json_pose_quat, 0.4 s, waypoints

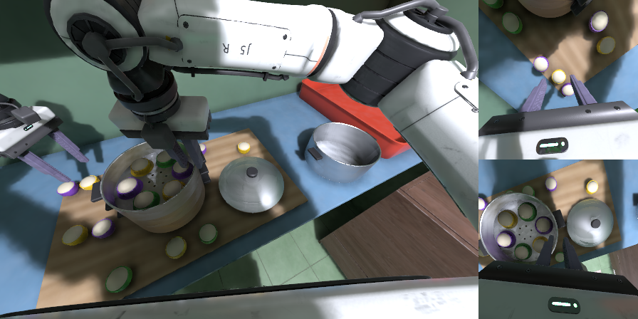R 385 88 206, 20 -3 -98, -11 -99 0, 25. L 463 464 112, -1 -1 -100, -98 17 1, 62. Base. Head -4 50. Camera 147 -5 489, 64 -5 -77, -7 -100 0
{"right": {"position": [0.385, 0.088, 0.206], "rotation": [0.007, 0.993, -0.055, 0.100], "gripper": 0.025}, "left": {"position": [0.463, 0.464, 0.112], "rotation": [0.005, 0.643, -0.766, 0.001], "gripper": 0.062}, "base": [0.000, 0.000, 0.000], "head": [-0.070, 0.873]}

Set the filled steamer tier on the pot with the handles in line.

{"right": {"position": [0.385, 0.092, 0.204], "rotation": [0.005, 0.993, -0.067, 0.101]}, "left": {"position": [0.464, 0.473, 0.086], "rotation": [-0.001, 0.644, -0.765, 0.000]}}
